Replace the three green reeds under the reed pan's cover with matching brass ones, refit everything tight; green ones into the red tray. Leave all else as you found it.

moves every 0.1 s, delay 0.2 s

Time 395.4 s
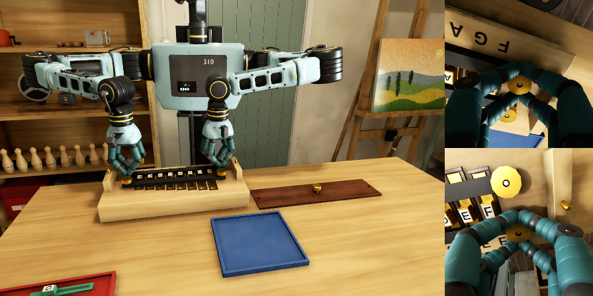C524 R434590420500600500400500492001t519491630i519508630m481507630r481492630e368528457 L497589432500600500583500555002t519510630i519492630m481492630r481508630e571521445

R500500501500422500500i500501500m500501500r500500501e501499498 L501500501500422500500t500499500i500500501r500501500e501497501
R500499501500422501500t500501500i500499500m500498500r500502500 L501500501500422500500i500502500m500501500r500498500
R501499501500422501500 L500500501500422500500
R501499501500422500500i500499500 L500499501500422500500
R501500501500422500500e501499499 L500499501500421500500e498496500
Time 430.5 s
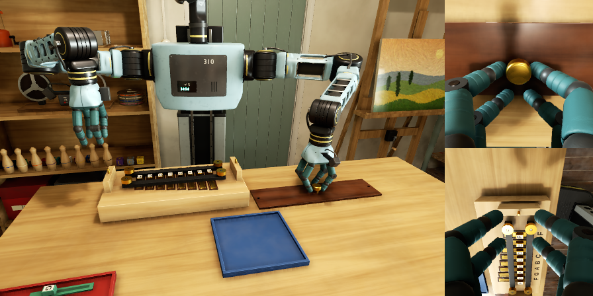C524 R419562410500600500482500598033t519475631i519525631m481525631r481476631e365520462 L568604424500600500402500481024t519519631i519479631m481487631r481513631e605529488

Lm500505500r500495500
Lm500505500r500495500
Lt500493498i500510497m500508496r500492496
Lt500486494i500520492m500517490r500484490
Lt500482492i500526488m500523485r500477485
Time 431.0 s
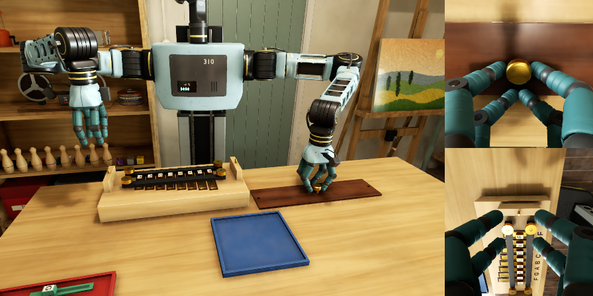C524 R419562410500600500482500598033t519475631i519525631m481525631r481476631e365520462 L568604424500600500402500481024t519519631i519479631m481493632r481507631e605529488

Lr500478486
hold
L499498501
L499496501
L499490501
L500484501
L500478501
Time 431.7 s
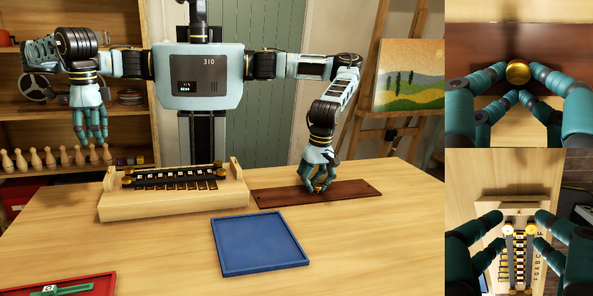C524 R420562410500600500482500598033t519475631i519525631m481525631r481476631e365520462 L568605424500600500402500481018t519517630i519482630m481495630r481505630e605529488

L500475501
L500467501
L499455501
L496446500
L491443501e498487497
